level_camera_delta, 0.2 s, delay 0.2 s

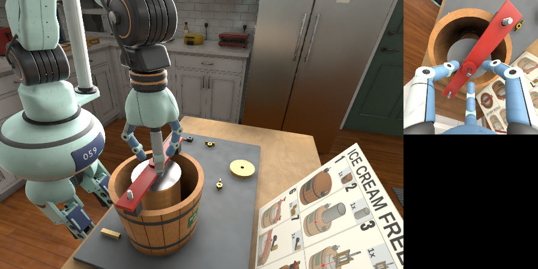R -85 271 343, -1 100 0, 97 1 -23, 49, tips 0 -33 147, 28 16 147, -28 16 147. Base. Camera 499, 1 53 85, 100 -2 0

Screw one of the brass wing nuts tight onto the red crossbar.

R501468503500496500499t500501500i500499500m500499500
